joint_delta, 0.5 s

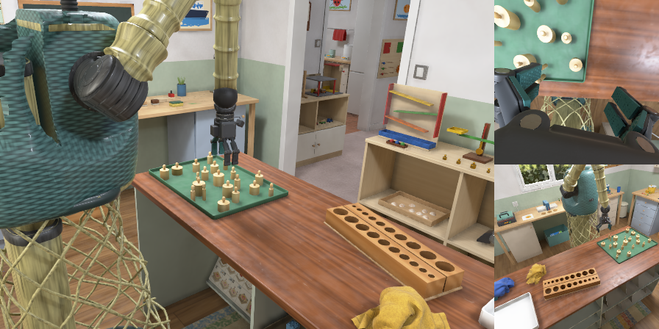R joints 140 -7 20 130 -37 -13 69, 501 -47 213, -1 -1 -100, -21 -98 1, 112. Torso joints 786. Base. Camera -284 -1191 727, 57 74 -36, 80 -60 3

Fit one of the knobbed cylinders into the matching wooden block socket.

R505504503503495496505500 T448 B500500500
